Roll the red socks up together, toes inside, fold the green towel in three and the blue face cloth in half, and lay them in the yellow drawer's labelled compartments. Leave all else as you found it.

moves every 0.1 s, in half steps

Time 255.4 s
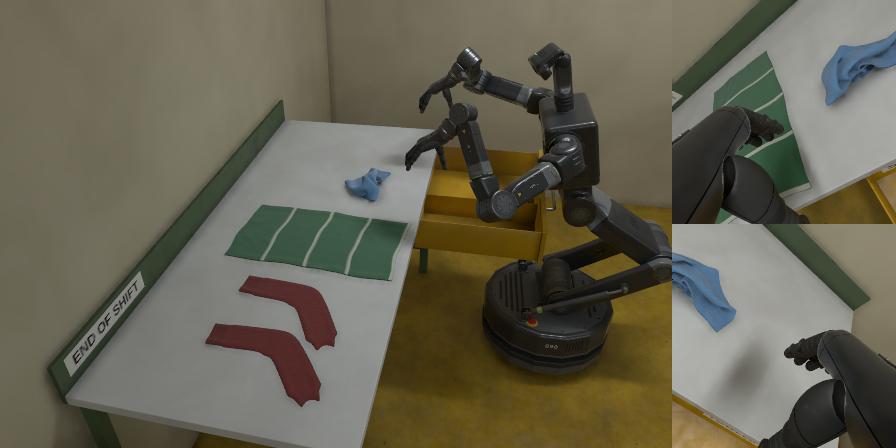C534 R586723774500600500402500521096t515488623i521606624m504606625r487607622l472604602e636716831 L564730679500600500598500479096t515512623i521394624m504394625r487393622l472396602e612741629

R502498500 L502498500
R504492501 L504492501
R506480501500500502500e514470504 L506478501500500502500e504484503
R508464501e525446508 L506462501e510468504
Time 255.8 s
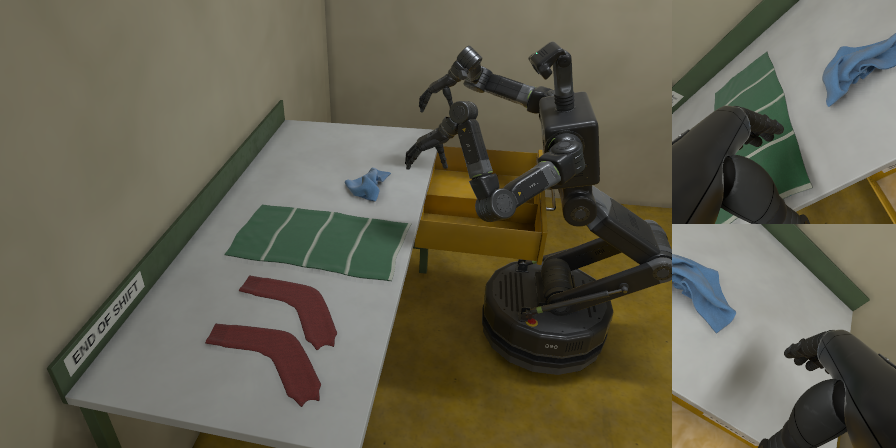C534 R586721774500600500402500521096t515488623i521606624m504606625r487607622l472604602e637714831 L564728678500600500598500479096t515512623i521394624m504394625r487393622l472396602e612740630

R508450501e530430505 L508450501e514454504
R506446501e526432500 L506446501e511450506
R502446502e523434498 L502446502e509450507
R500452502e521444497 L500452502e511454506
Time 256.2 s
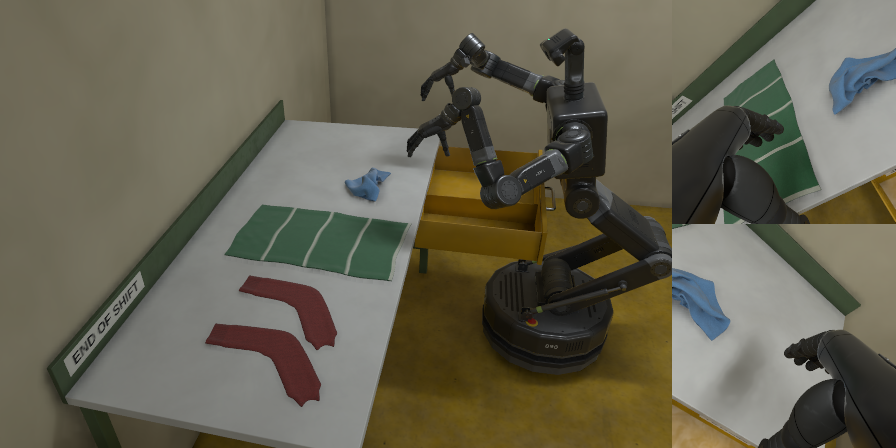C534 R587709774500600500402500521096t515488623i521606624m504606625r487607622l472604602e643699832 L565717678499600500598501479096t515512623i521394624m504394625r487393622l472396602e614730631

R500454502e519446497 L500454502e512454504
R502458502e519448497 L502456502e512458502
R504460503e516452499 L504458501e512460504
R502458500e515450496 L502458500e512458504
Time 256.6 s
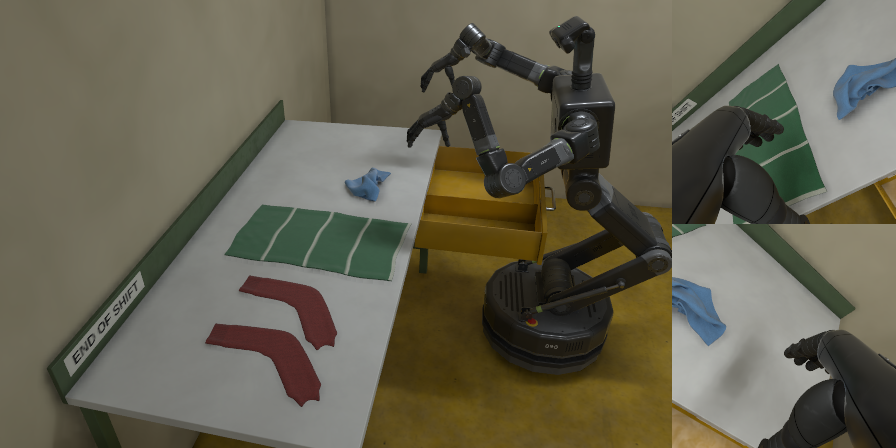C534 R587701774500600500402500521096t515488623i521606624m504606625r487607622l472604602e646688831 L565708678500600500598500479096t515512623i521394624m504394625r487393622l472396602e617720632

R502456500e515450496 L502456502e512456502
R502456502e513450496 L502456502e510456504
R502458502e512452498 L502458502e510458504
R502460502e512452498 L500460502e509460506
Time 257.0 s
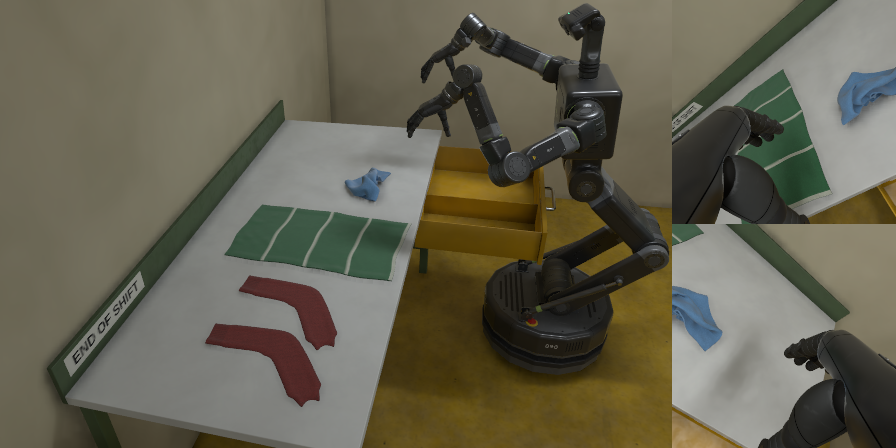C534 R587692774500600500402500521096t515488623i521606624m504606625r487607622l472604602e649677831 L565700679500600500598500479096t515512623i521394624m504394625r487393622l472396602e619711632

R500458502e513448496 L500456502e507458507
R500460502500500500500e511448498 L500458502e507458505
R500470502e510454500 L502468502500500500500e510466502
R502482502e508470501 L502482500e508482501
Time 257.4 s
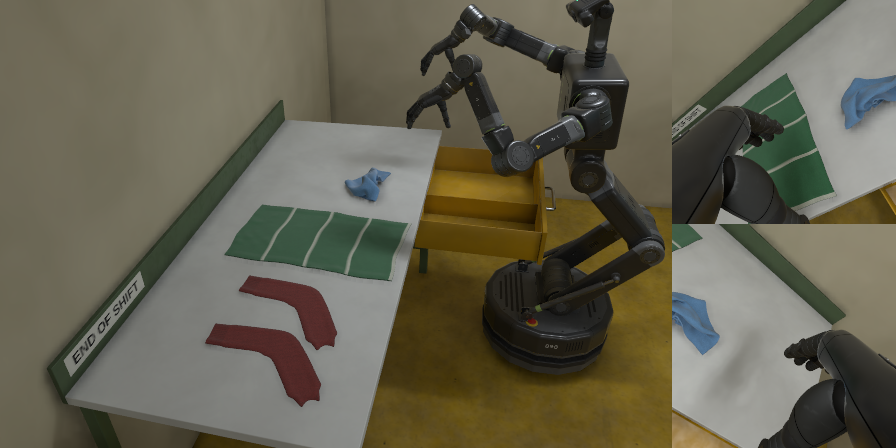C534 R586685774500600500402500521096t515488623i521606624m504606625r487607622l472604602e652667830 L564692679500600500598500479096t515512623i521394624m504394625r487393622l472396602e620703633

R502494502 L502494500
hold
L502496502
R502494500500500500500
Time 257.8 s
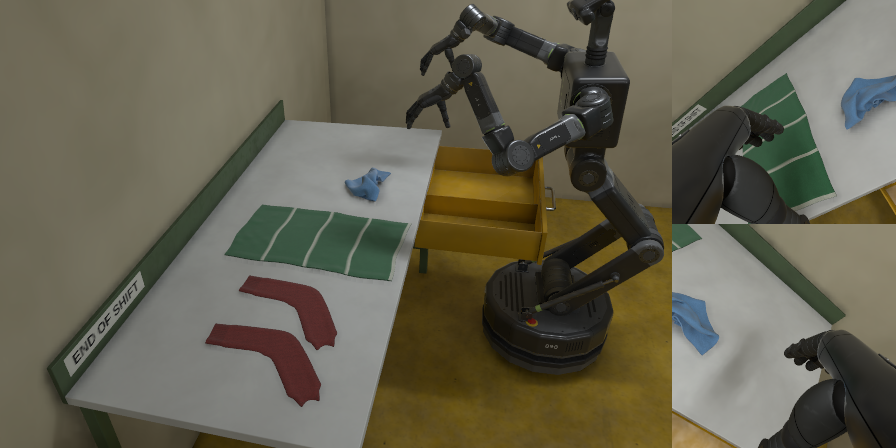C534 R586686774500600500402500521096t515488623i521606624m504606625r487607622l472604602e652666830 L564693679500600500598500479096t515512623i521394624m504394625r487393622l472396602e621702633

R504494501
hold
B501503500
B503509501
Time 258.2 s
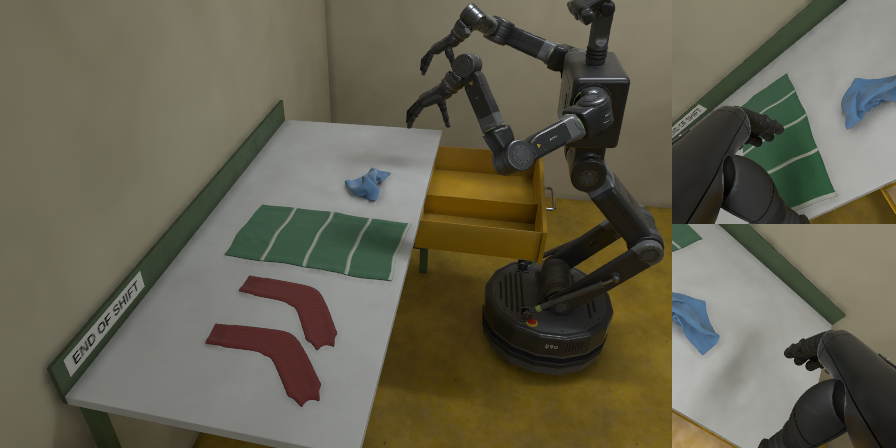C534 R586685774500600500402500521096t515488623i521606624m504606625r487607622l472604602e652666830 L564692678500600500598500479096t515512623i521394624m504394625r487393622l472396602e621702633

B506517501
B508525501
B511532502
B513538503
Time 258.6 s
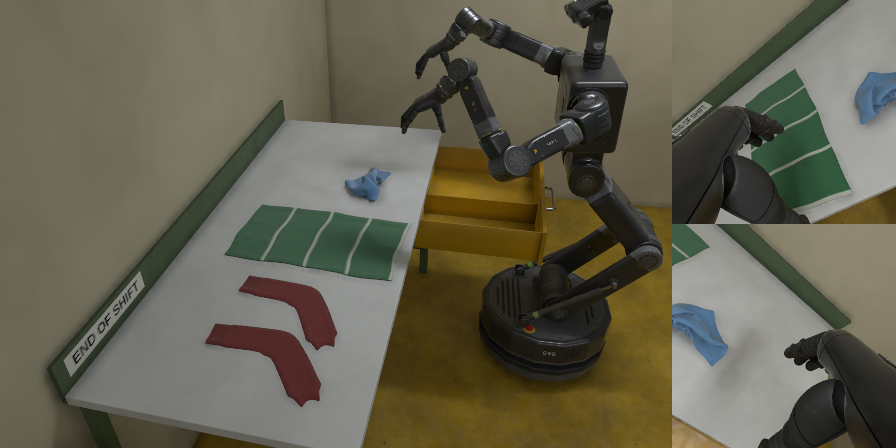C534 R579685763500600500402500520096t515488623i521606624m504606625r487607622l472604602e646666821 L558692667500600500598500479096t515512623i521394624m504394625r487393622l472396602e616702624

B514544503
B516550502
B518554503
B519557504
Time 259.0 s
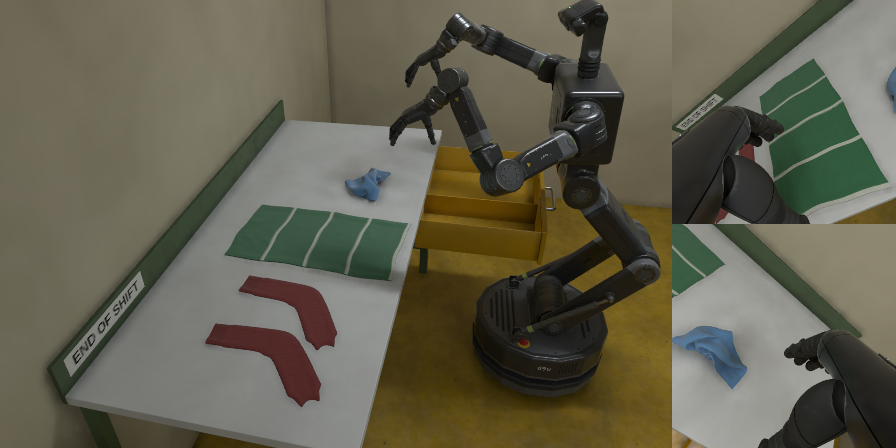C534 R567685742500600500402500520096t515488623i521606624m504606625r487607622l472604602e634666801 L547692646500600500598500480096t515512623i521394624m504394625r487393622l472396602e605702604

B520560504
B521563503
B521564503
B521565504
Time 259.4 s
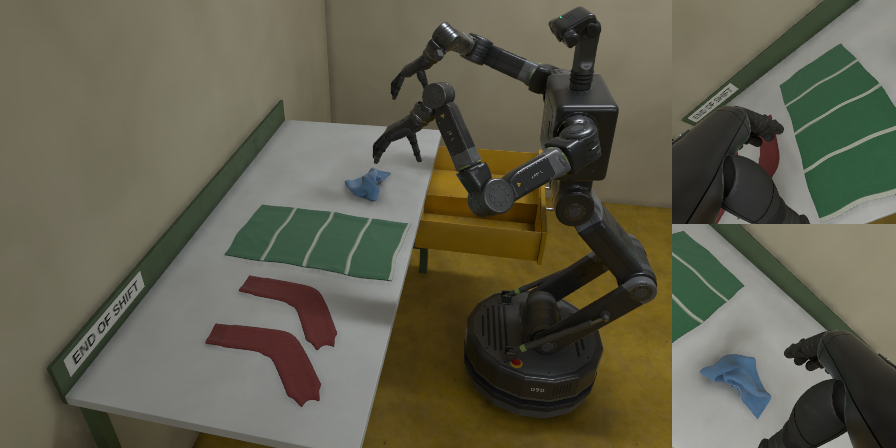C534 R553685715500600500402500519096t515488623i521606624m504606625r487607622l472604602e619666776 L533692619500600500598500481096t515512623i521394624m504394625r487393622l472396602e593702579

B521563504
B520561504
B519559504
B519557503
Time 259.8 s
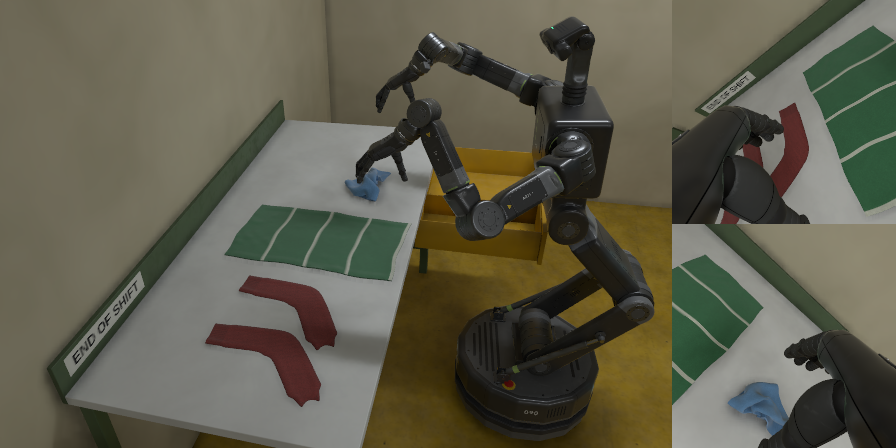C534 R539685689500600500402500517096t515488623i521606624m504606625r487607622l472604602e605666751 L521692593500600500598500483096t515512623i521394624m504394625r487393622l472396602e580702553

B518552503
B516547503
B514542503
B512537502
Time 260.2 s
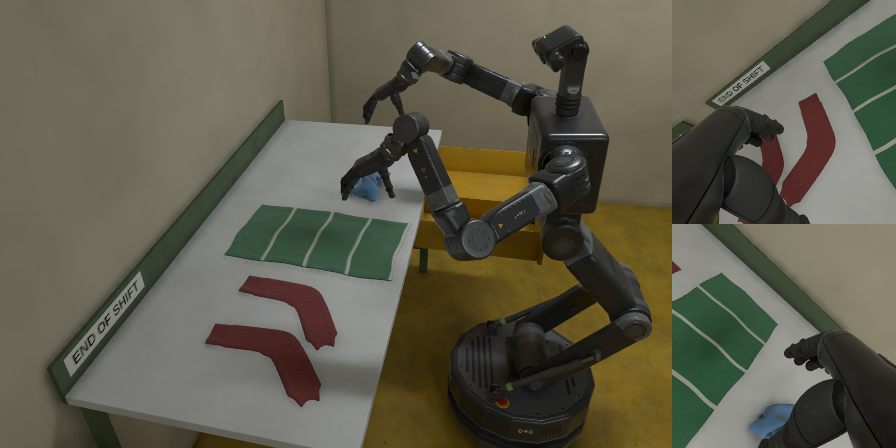C534 R528685670500600500401500517096t515488623i521606624m504606625r487607622l472604602e593666731 L511692573500600500599500483096t515512623i521394624m504394625r487393622l472396602e570702533

B510530502
B507523501
B505515501
B502508500
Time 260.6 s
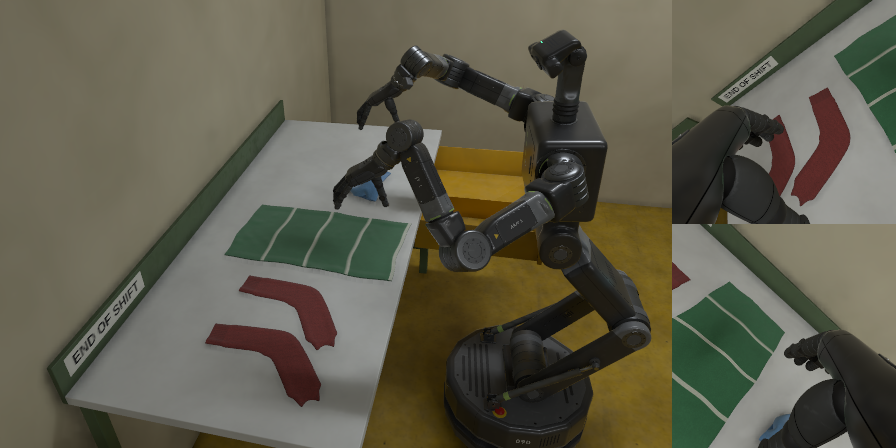C534 R524685661500600500401500516096t515488623i521606624m504606625r487607622l472604602e588666722 L507692564500600500599500484096t515512623i521394624m504394625r487393622l472396602e566702523

B503504500
B507506501
B514511502
B521518502
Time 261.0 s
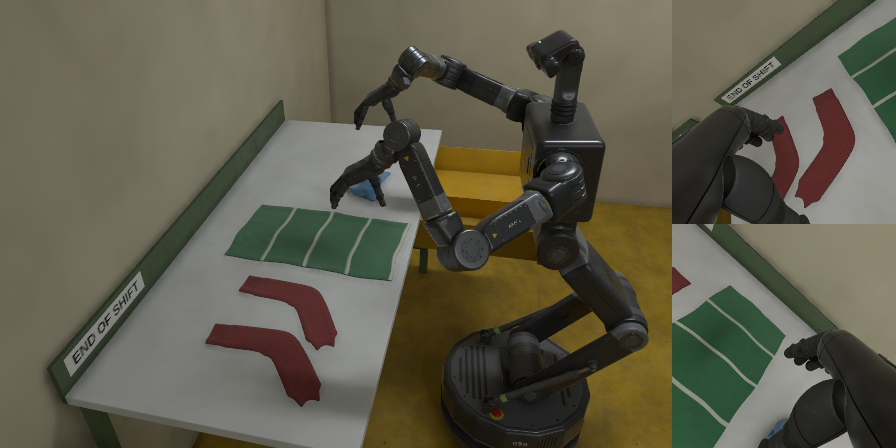C534 R521685659500600500401500516096t515488623i521606624m504606625r487607622l472604602e584666718 L504692563499600500599501484096t515512623i521394624m504394625r487393622l472396602e562702520

B527524503
B533530504
B539535504
B544539504
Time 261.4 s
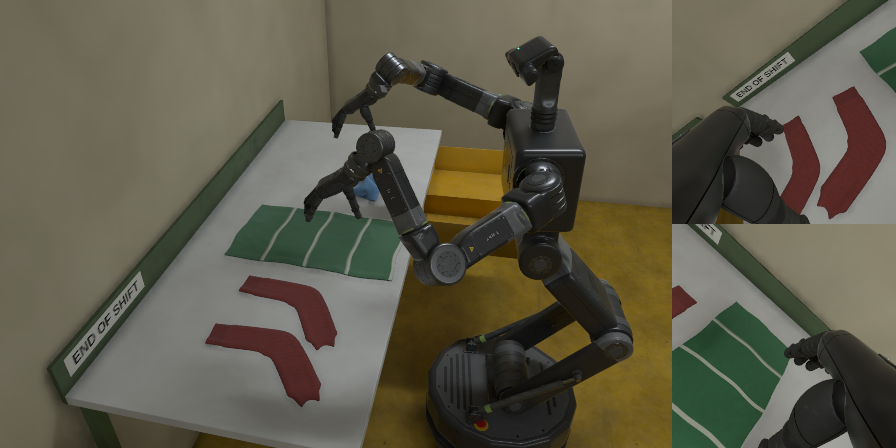C534 R502685646500600500401500515096t515488623i521606624m504606625r487607622l472604602e567666708 L487692549500600500599500485096t515512623i521394624m504394625r487393622l472396602e548702509

B546541505
B549544506
B551546506
B553547505
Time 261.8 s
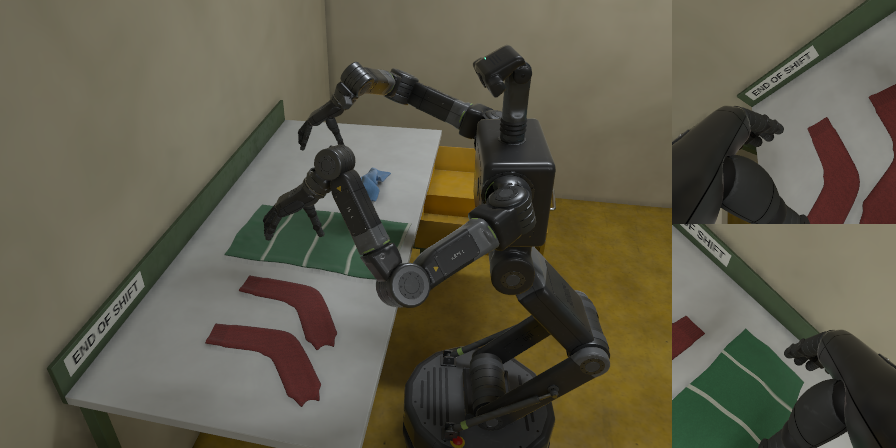C534 R477685628500600500401500513096t515488623i521606624m504606625r487607622l472604602e542666691 L463692531500600500599500487096t515512623i521394624m504394625r487393622l472396602e526702493

B552546505
B551545505
B550544506
B546541505
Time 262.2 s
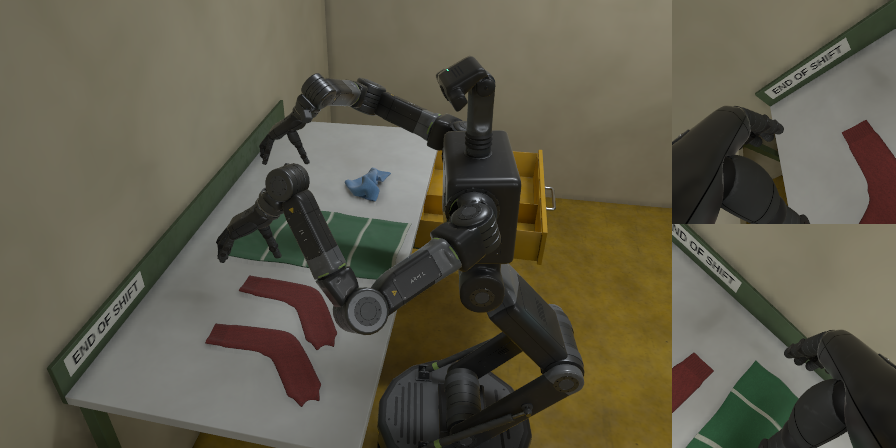C534 R452685610500600500401500512096t515488623i521606624m504606625r487607622l472604602e516666674 L440693512500600500599500488096t515512623i521394624m504394625r487393622l472396602e503702475

B542538505
B538534504
B532529504
B527523503
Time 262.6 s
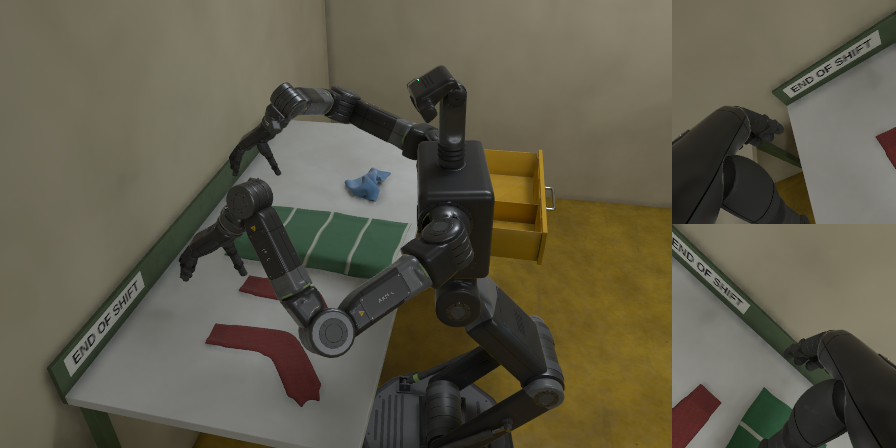C534 R435685596500600500401500510096t515488623i521606624m504606625r487607622l472604602e497666660 L423693498500600500599500490096t515512623i521394624m504394625r487393622l472396602e486702461

B520518502
B514512501
B506506500
hold
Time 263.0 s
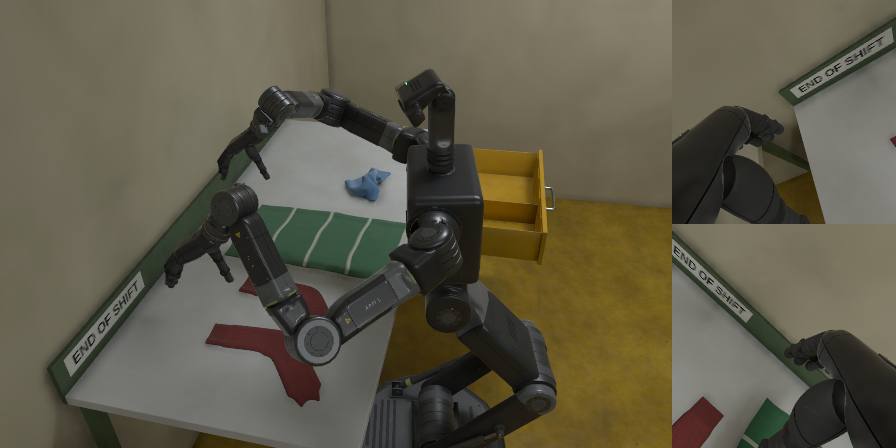C534 R429685592500600500401500510096t515488623i521606624m504606625r487607622l472604602e489666655 L418692494500600500599500490096t515512623i521394624m504394625r487393622l472396602e480702456

hold
hold
hold
hold
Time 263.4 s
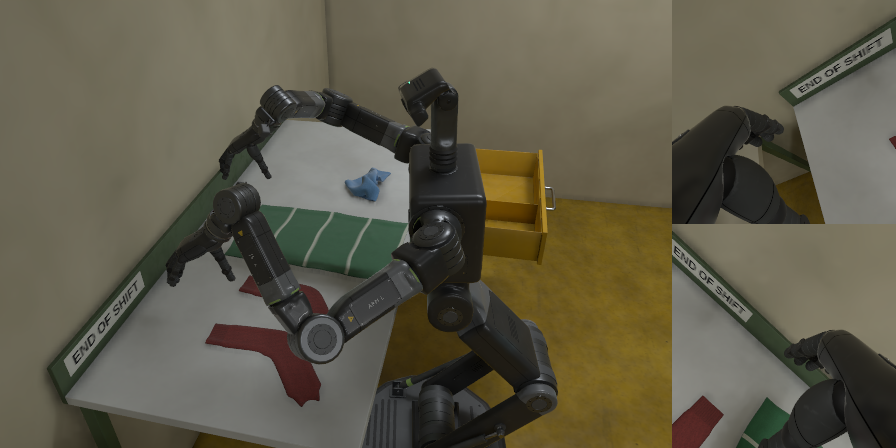C534 R430685592500600500401500510096t515488623i521606624m504606625r487607622l472604602e489666655 L419692495500600500599500490096t515512623i521394624m504394625r487393622l472396602e480702456

hold
hold
L506496503500500500500
hold
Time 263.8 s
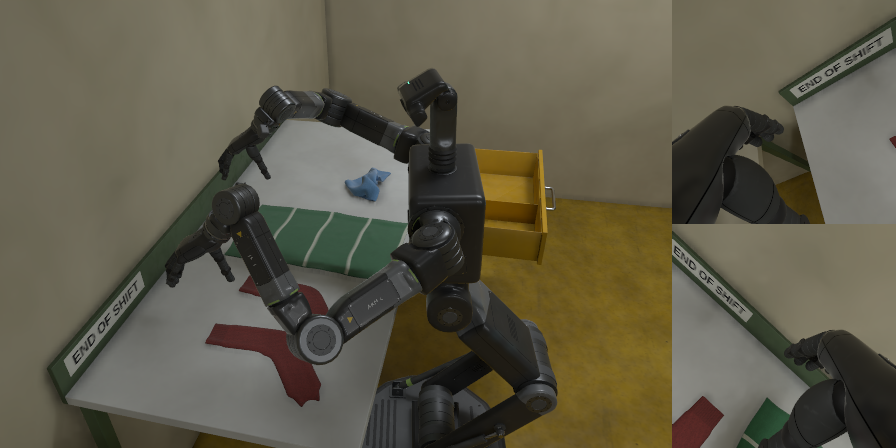C534 R430685592500600500401500510096t515488623i521606624m504606625r487607622l472604602e489666655 L419692495500600500599500490096t515512623i521394624m504394625r487393622l472396602e480702456

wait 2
R502500498498500500500
R503504494494502499500
R502508486486502498500
R501514478481504495500e498512502
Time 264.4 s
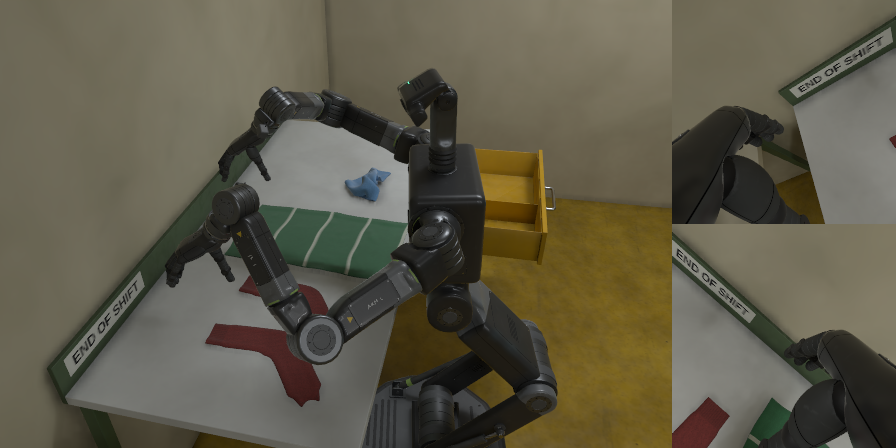C534 R430686590501600496401501511096t515488623i521606624m504606625r487607622l472604602e489667655 L419692495500600500599500490096t515512623i521394624m504394625r487393622l472396602e480702456

R502518472473506492500e499512504
R503520466467508491500e499512504
R504520460461512488500e499518506
R506520452456514485500e497522504
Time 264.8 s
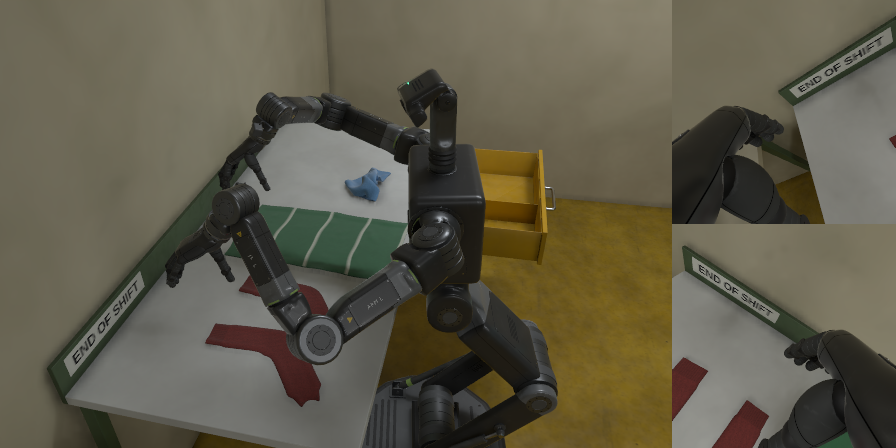C534 R430690582507596473402511515096t515488623i521606624m504606625r487607622l472604602e489670656 L419692495500600500599500490096t515512623i521394624m504394625r487393622l472396602e480702456

R506520446448516482500e497530506
R509520445443520475500e497534506
R509512443438524470500e499536508
R509508443435528463500e499534506
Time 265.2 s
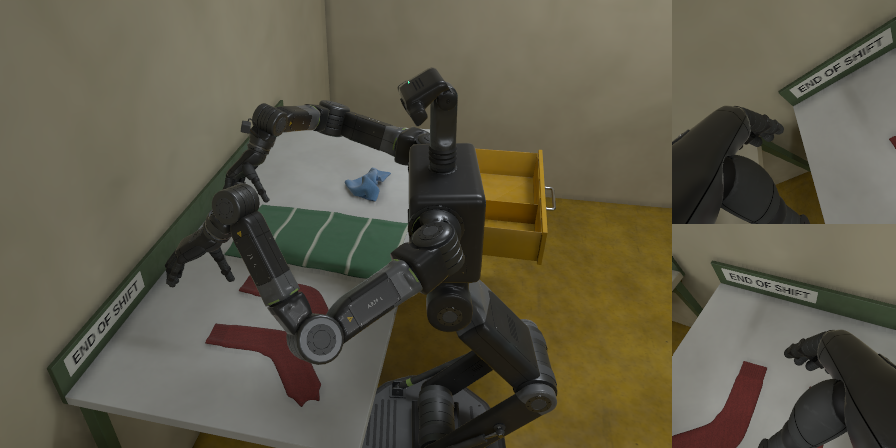C534 R432693569516576437409535520096t515488623i521606624m504606625r487607622l472604602e488676657 L419692495500600500599500490096t515512623i521394624m504394625r487393622l472396602e480702456

R507504444432532457500e499542506
R502492448427536450500e503540509
R499492453424540441500e503546509
R492484462421542435500e505546509
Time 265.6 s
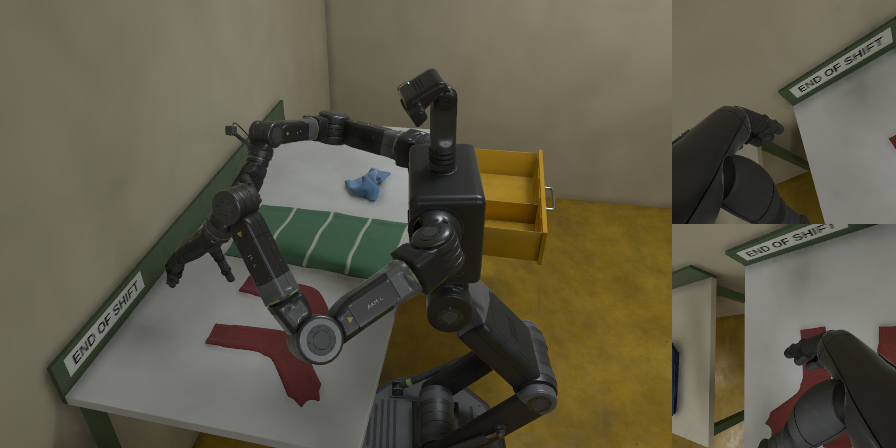C534 R432692556514529405433573512096t515488623i521606624m504606625r487607622l472604602e488684658 L419692495500600500599500490096t515512623i521394624m504394625r487393622l472396602e480702456

R484480473419544426500e507548509
R474478486418544418500e509550507
R466474497415542412500e509550506
R461468504410540407500e508546503
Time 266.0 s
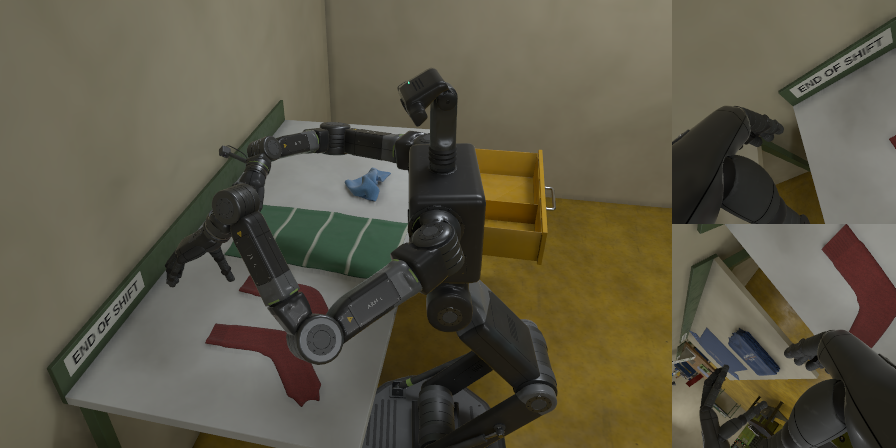C534 R425685552482471406484595473096t515488623i521606624m504606625r487607622l472604602e490694660 L419692495500600500599500490096t515512623i521394624m504394625r487393622l472396602e480702456

R458456508404538402500e504540499
R461438506400530403500e498532489
R467422501399522409500e491522480
R472420500400516413500
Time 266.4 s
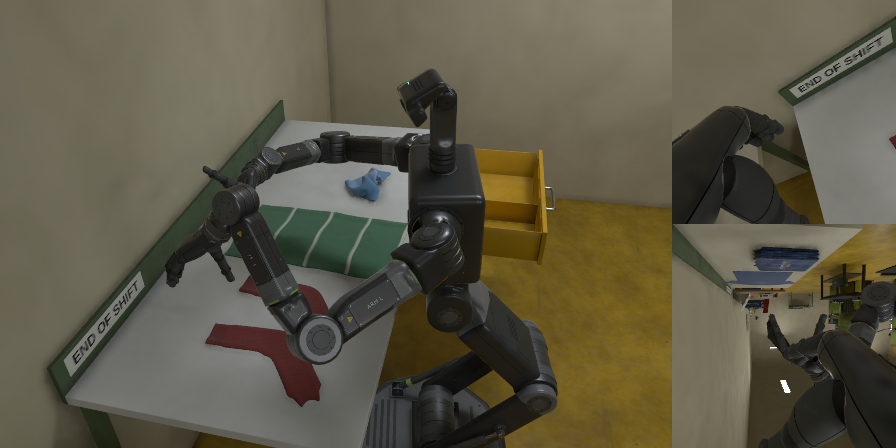C534 R414673554432448448526550417096t515488623i521606624m504606625r487607622l472604602e490700658 L419692495500600500599500490096t515512623i521394624m504394625r487393622l472396602e480702456

R476426500404512414500
R478444501408510415500
R480464499413508411500
R485490496419506410500
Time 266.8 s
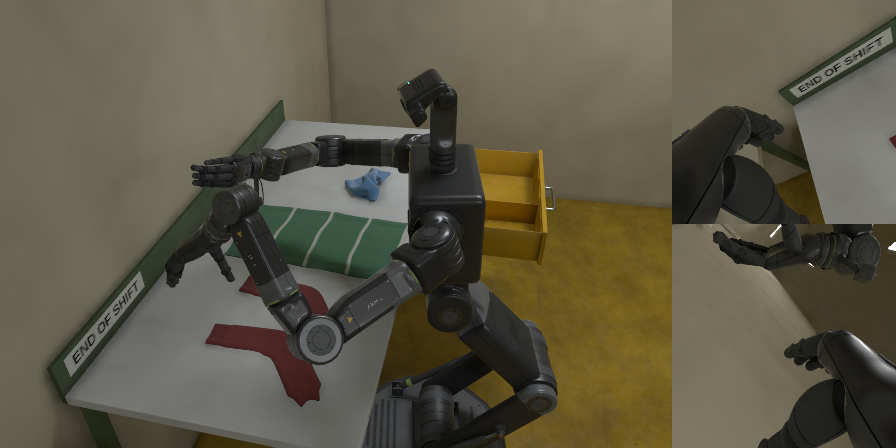C534 R407663555404480481525469408096t515488623i521606624m504606625r487607622l472604602e486699652 L419692495500600500599500490096t515512623i521394624m504394625r487393622l472396602e480702456

R491512491423506409500
R500534486430508408500
R510550485439510411500e485502467
R516560490449514415500e488498474
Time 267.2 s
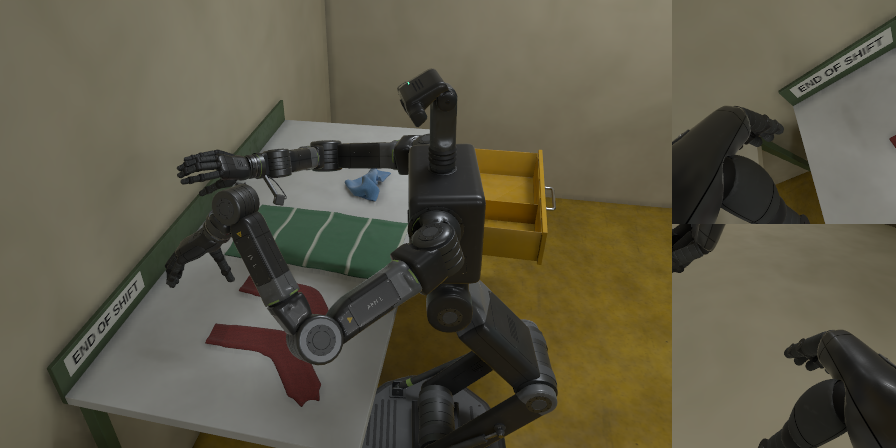C534 R407672553409537482482425437096t515488623i521606624m504606625r487607622l472604602e483700645 L419692495500600500599500490096t515512623i521394624m504394625r487393622l472396602e480702456

R517568505458520420500e491498478
R517576521467526426500e496504487
R513580543476534433500e499506494
R513580557485538441500e502510500
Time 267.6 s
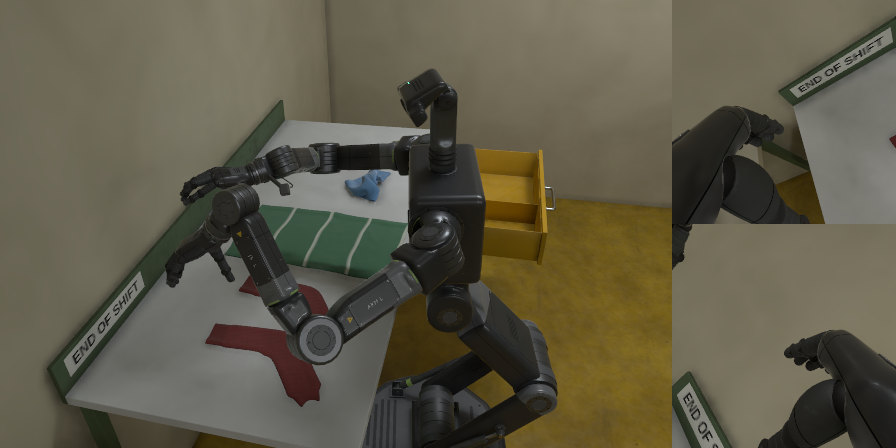C534 R410689556436575482433435464096t515488623i521606624m504606625r487607622l472604602e482701642 L419692495500600500599500490096t515512623i521394624m504394625r487393622l472396602e480702456

R514578567490540448500e505512505
R515574571495540453500
R519566572498538459500
R524560567500536464500
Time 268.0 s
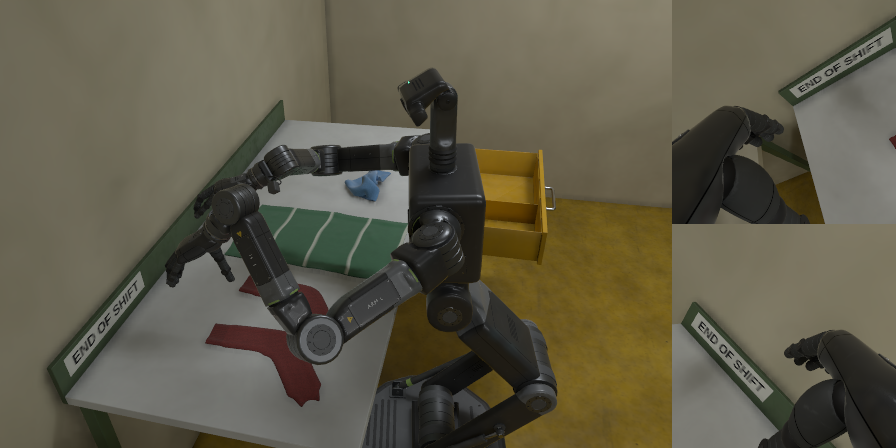C534 R414706570462592492408461489096t515488623i521606624m504606625r487607622l472604602e483704644 L419692495500600500599500490096t515512623i521394624m504394625r487393622l472396602e480702456

R525552561499532465500
R526544553501530470500
R527538547502526474500
R526530541503522478500
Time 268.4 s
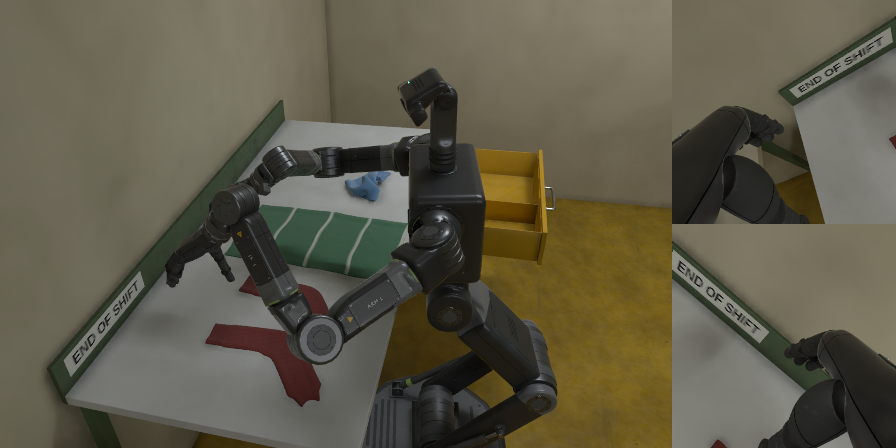C534 R420716582482598498402483510096t515488623i521606624m504606625r487607622l472604602e484706645 L419692495500600500599500490096t515512623i521394624m504394625r487393622l472396602e480702456

R525524534503518482500
R520518527502514486500
R515512521502512488500
R512506514501508492500
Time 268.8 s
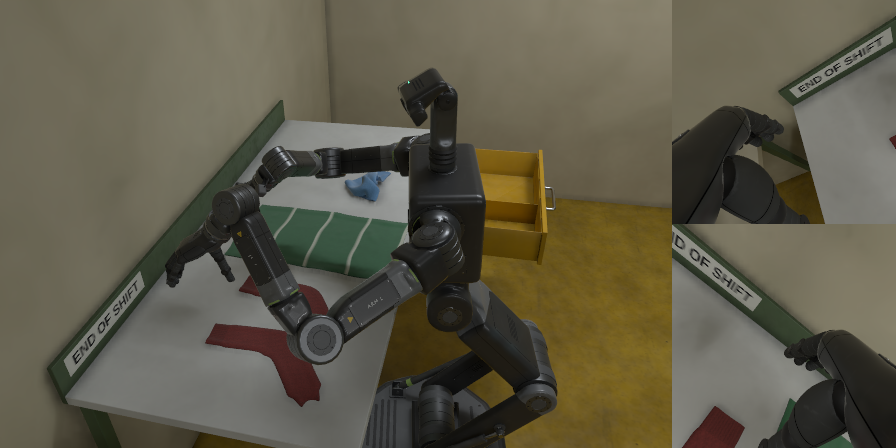C534 R424721588493600501402493521096t515488623i521606624m504606625r487607622l472604602e485707646 L419692495500600500599500490096t515512623i521394624m504394625r487393622l472396602e480702456

hold
hold
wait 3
R504496503
hold
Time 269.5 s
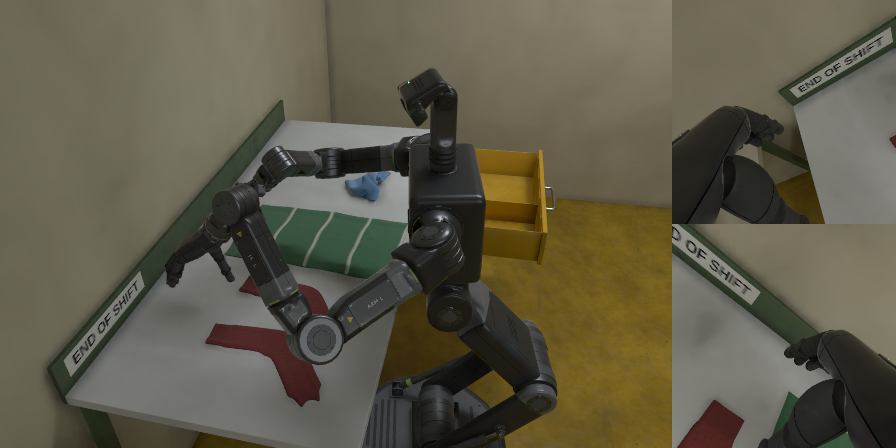C534 R425721588495600501403495522096t515488623i521606624m504606625r487607622l472604602e485707646 L419692495500600500599500490096t515512623i521394624m504394625r487393622l472396602e480702456

hold
hold
R502504502t500505501i500495501m500495500r500495500l500497502 L511508508500506500500t500495501i500505501m500505500r500505500l500503502e508502487
R500512500t500510501i500490501m500489500r500489500l500492504 L522520516500512500500t500490501i500510501m500511500r500511500l500508504e521502473
R498522498t500511501i500488501m500488500r500488500l500491505 L537538524500522502500t500489501i500512501m500512500r500512500l500509504e535506457
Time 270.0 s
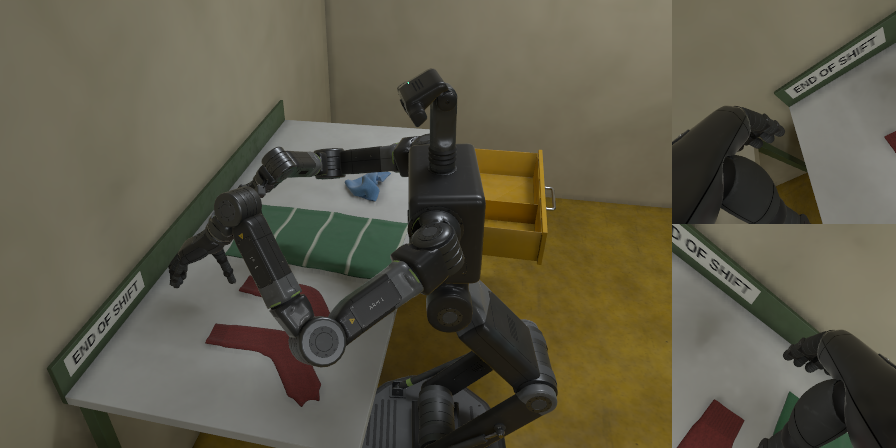C534 R425722588495600501403495522093t515493624i521600625m504602625r488602622l472601604e485708647 L420695496500600500599500486093t515507624i521400625m504399625r488398622l472399604e482702453

R497528495t500513500i500488500m500488500r500488500l501492504 L552552532502530502500t500487500i500512500m500512500r500512500l501508504e543520456
R496536497t500512500i500489500m500488500r500488500l501494503 L561566538502536500500t500488500i500511500m500512500r500512500l501506503
R494534497t500512500i500489500m500488500r500488500l501491502 L562566542502538500500t500488500i500511500m500512500r500512500l500509503
R494538497t500514500i500488500m500488500r500488500l500489502 L562570544502540500500t500487500i500512500m500512500r500512500l500509502
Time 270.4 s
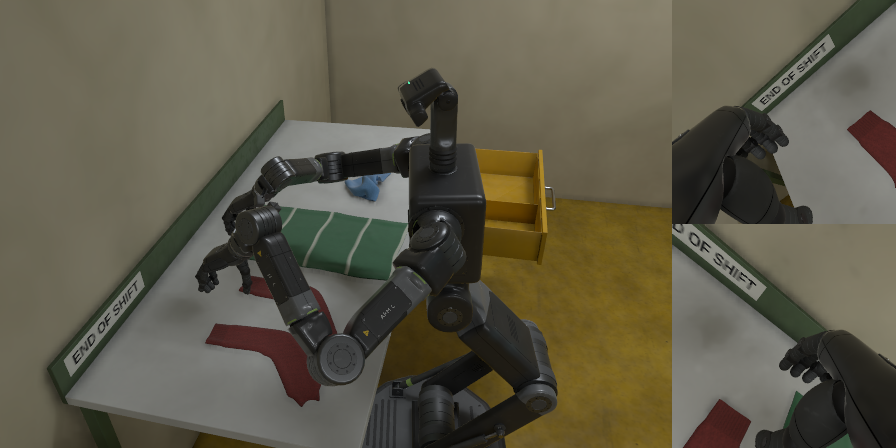C534 R424729587495600501403495522063t515508624i521586626m504586625r488586622l473591609e486711646 L432707503499600501593501463063t515492624i521415626m504414625r488414622l473409609e491709446

R493538495t500512500i500489500m500488500r500489500l500489501 L564570545502540500500t500495500i500501500m500501500r500505500l500508501
R495538495t500511499i500495499m500498499r500495500 L562570542500538500500t501481498i500508499m500504499r500505500l500505499
R495538495t500498500i500499500m500499500l500499500 L564570543502540502500t500499500i500504500m500504500r500503500l499496498
R494536497t500501500i500498500m500498500r500498500l500496500 L562568542502540502500t500498500m500505500r500504500l499501498
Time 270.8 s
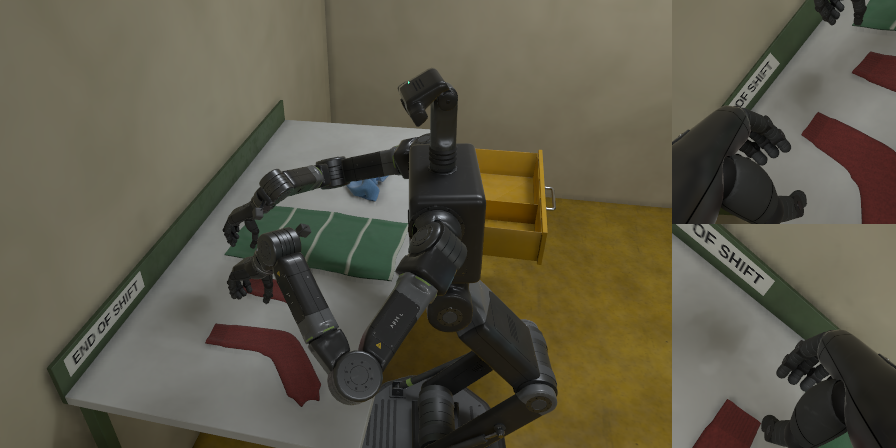C534 R422738586495600501403495522043t515520624i521576625m504578625r488577622l473580609e487715645 L444723512498600502578502438041t516478624i521423625m504420625r488421622l473420610e500717441

R494536497t501512498i500491499m500494499e502510498 L562568542502538500500t500501500i500501500m500500501l499500499
R494536497t500501500i500498500m500499500l500499500 L562568542500538500500t500501500m500502500l500505500
R494538497t500505500i500497500m500498500l500499500 L562570540500538500500
R495538495t499494501i500504501m500500501 L562570542502538500500
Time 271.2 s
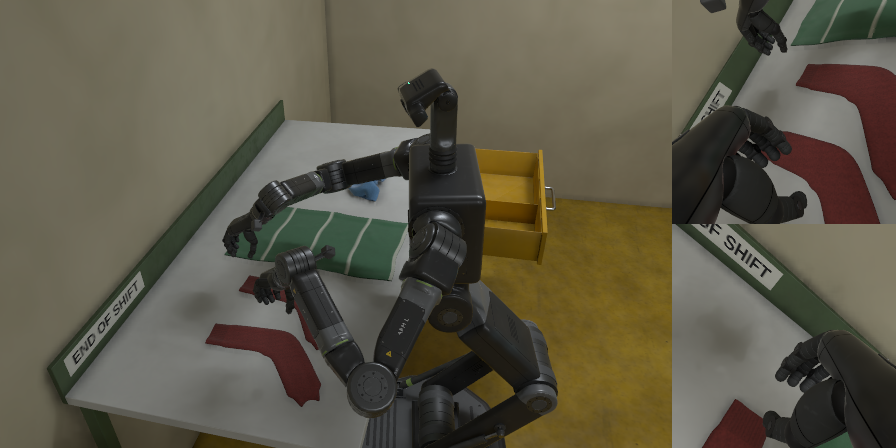C534 R420746585495600501403495522036t515523624i521572625m504575625r488575622l473578610e488718644 L457737521498600502558503418042t515481624i521424625m504423625r488424622l472421610e507723440

R495536495 L562568542502538500500
R495534495i500502500 L560566542502538502500
R496532497 L555560537502534502500
R496526499 L544546529500526500500
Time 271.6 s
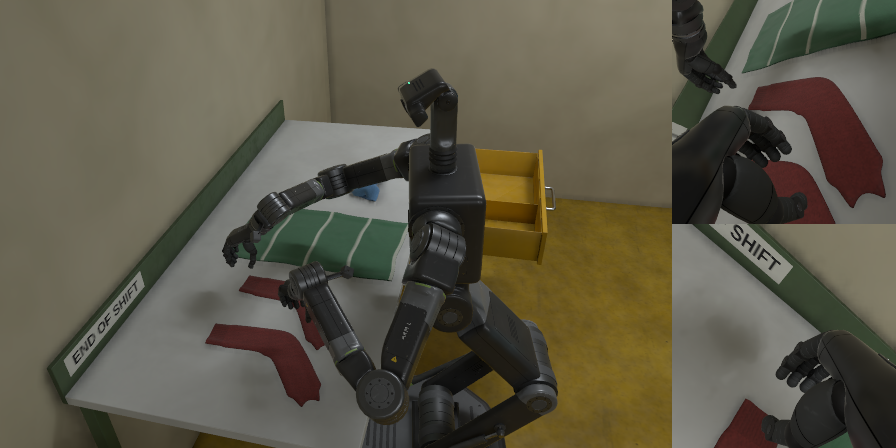C534 R419754584495600501403495522039t515520624i521574625m504574625r488575622l473577609e489722643 L469752529498600504534504406042t515481624i521424625m504424625r488424622l472422610e513729441

R498516500 L529530521500518500500
L515512510
hold
L502498500
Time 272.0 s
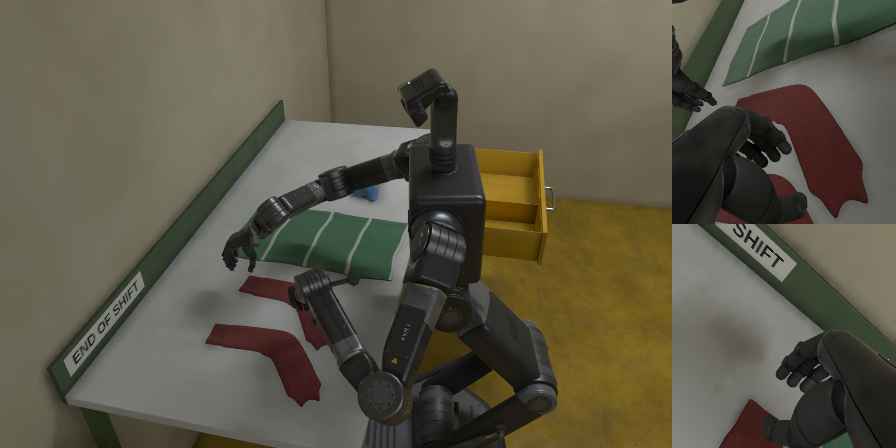C534 R418756583495600501403495522040t515520624i521574625m504574625r488575622l473577609e489723642 L472756531498600504527505404042t515481624i521424625m504424625r488424622l472422610e514731441

hold
hold
L502498502
hold
L503496505
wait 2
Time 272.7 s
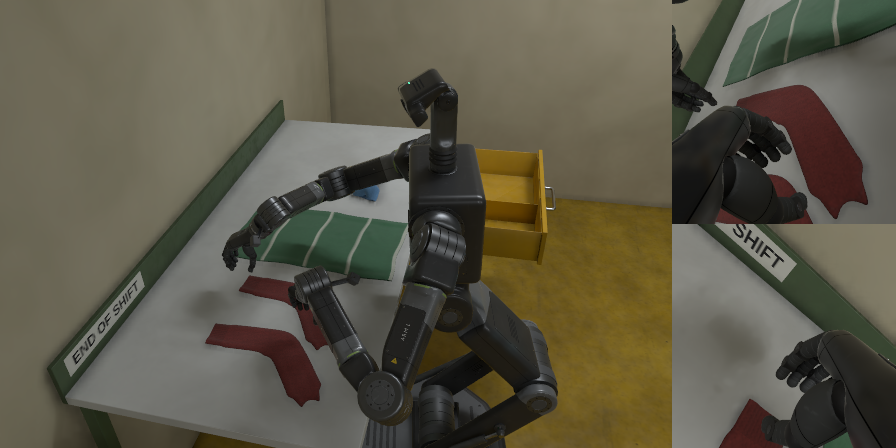C534 R418756583495600501403494522040t515520624i521574625m504574625r488575622l473577609e489723642 L473756532498600504527504404042t515481624i521424625m504424625r488424622l472422610e513731442

hold
R507510507 L507510507
R512526514 L512526514
R518550525 L521550524
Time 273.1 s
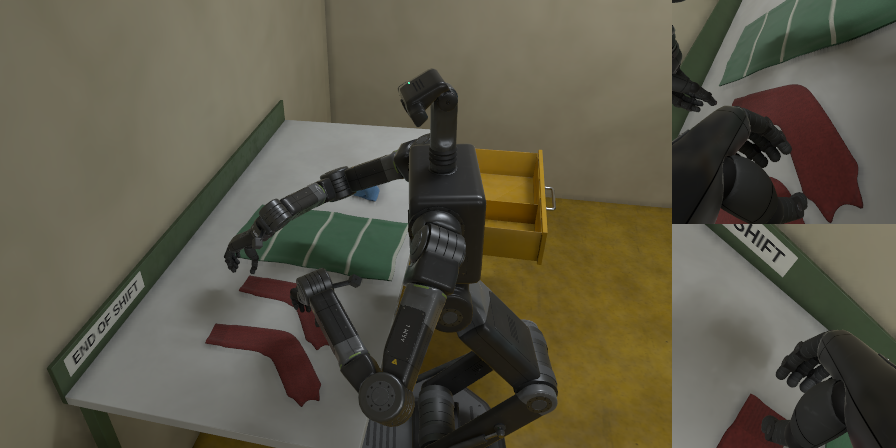C534 R420760585495600501403494522040t515520624i521574625m504574625r488575622l473577609e491724643 L474759533498600504527505404042t515481624i521424625m504424625r488424622l472422610e514733442

R523566532500502498500e530524527 L524566530
R522572530e530524525 L524574528
R517566521 L517568523
R510552512 L510550512500502500500
